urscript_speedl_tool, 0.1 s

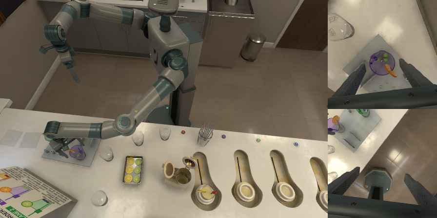R -502 805 784, 0 100 0, -40 0 92, 128. L -514 1074 417, 0 100 0, -72 0 -70, 96. Base. Camera 1202, 1 83 55, 100 -1 0

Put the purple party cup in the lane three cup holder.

speedl(in_tool([0.002, 0.003, 0.001, 0.00, 0.00, 0.00]), a=5) # right
rq_move(0) # right
speedl(in_tool([-0.009, -0.001, 0.111, 0.00, 0.00, 0.00]), a=5) # left
rq_move(69) # left
set_base([0.000, 0.000, 0.00])
